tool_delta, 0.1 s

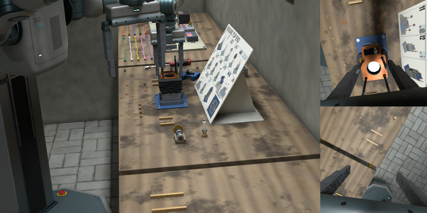R -81 386 1291, 0 100 1, -91 0 -40, 128. L 2 607 1946, 0 100 0, 100 0 7, 80. Base. Camera 734, -2 36 93, 100 6 0

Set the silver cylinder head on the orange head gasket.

R500500500 L500500493500500500506 B500500500
